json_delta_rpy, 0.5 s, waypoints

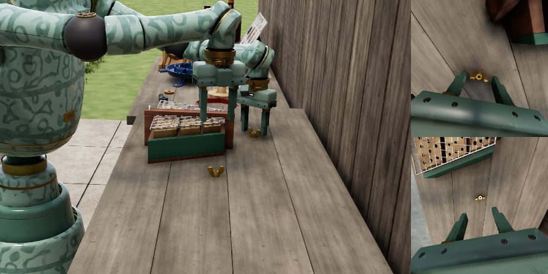R 607 -121 152, 0 0 -100, 83 55 0, 55. L 635 198 22, 1 -1 -100, -92 39 -1, 56. Base. Camera 911 -1284 518, -26 91 -33, 96 28 4

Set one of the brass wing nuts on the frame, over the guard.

{"right": {"position": {"x": -0.1, "y": 0.0, "z": 0.0}}, "left": {"position": {"x": -0.3, "y": 0.6, "z": 0.6}, "rotation": {"roll": 0.0, "pitch": -0.1, "yaw": 0.0}, "grip": 0.26}, "base": {"forward": 0.0, "left": 0.1, "turn_left": 0.0}}
